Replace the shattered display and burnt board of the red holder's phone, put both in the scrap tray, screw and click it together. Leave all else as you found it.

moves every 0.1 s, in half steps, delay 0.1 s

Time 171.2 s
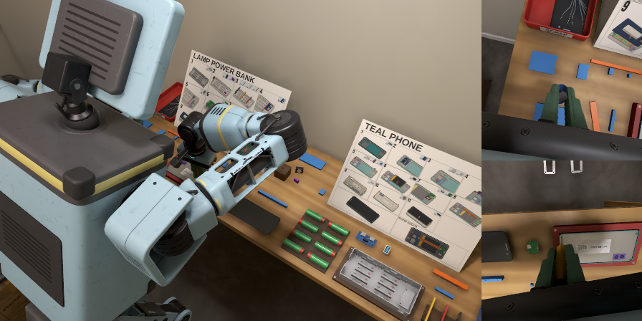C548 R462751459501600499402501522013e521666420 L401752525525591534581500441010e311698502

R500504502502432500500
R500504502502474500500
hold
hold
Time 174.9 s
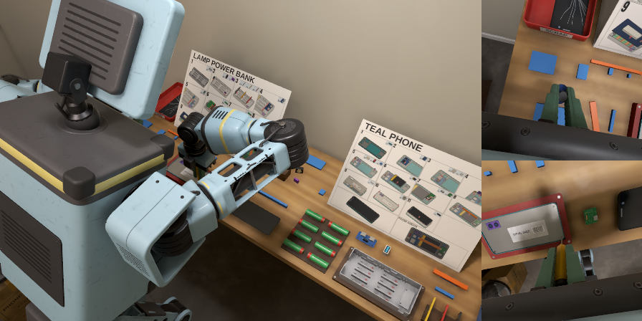C548 R462751459501600500592499461013e523670418 L401752525525591534581500441010e311698502

R500504498500382498500
R500504498500384498500e500494502
R502504498500384500500
R502504500500382500500e496492503
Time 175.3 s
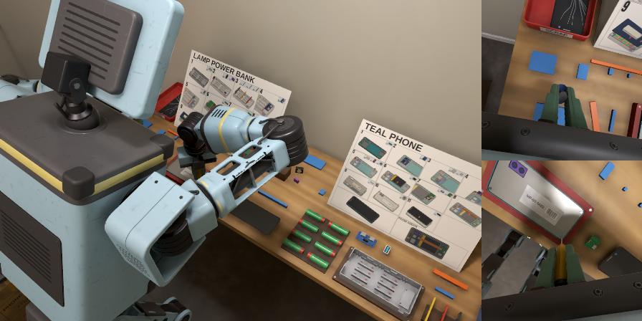C548 R462751459501600500594499534013e522668419 L401752525525591534581500441010e311698502

R502504500500384498500
R500504500500382498500
R502504500502384498500e498494502
R502504500502384500500
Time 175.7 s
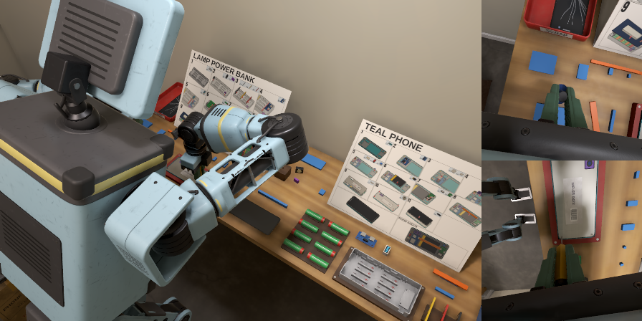C548 R462751459501600499526500597013e522667419 L401752525525591534581500441010e311698502

R502504500502382498500
R500504500502382498500e493492505
R500504502500384498500
R500504502500384498500
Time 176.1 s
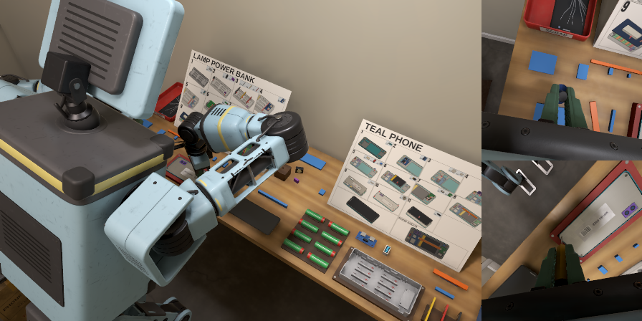C548 R462751459500600500444500583013e521665420 L401752525525590534581500441010e311697502

R500504500502384498500e500496502
R500504500502382500500
R500504502502390500500
R500504502502430500500e498496502
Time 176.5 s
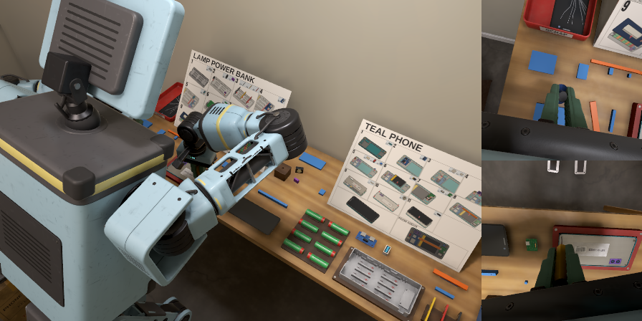C548 R462751459501600500403501522013e521664420 L401752525525591534581500441010e311698502

hold
R500504502500494500500
hold
hold
